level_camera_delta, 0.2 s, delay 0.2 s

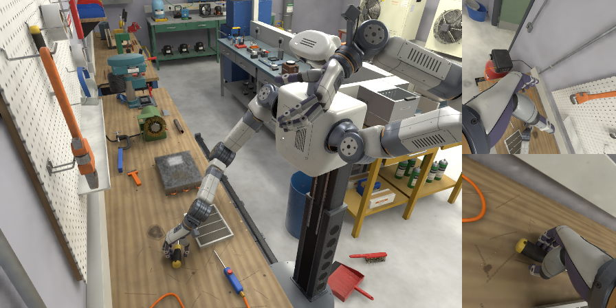R -224 1014 819, 2 99 -14, -100 1 -9, 44, tips 15 17 124, 21 77 126, 4 75 125, -13 76 122, -28 77 109. L 108 267 628, -92 36 17, 0 -43 90, 96, tips 15 12 123, 21 -106 124, 4 -106 125, -13 -107 122, -28 -104 102. Base. Camera 1891, 0 55 84, 100 1 0

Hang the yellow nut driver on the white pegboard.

R500501500500500500486t500506500i500490500m500492500r500490500l500492500 L500500500i500500500m500500500 B500500500
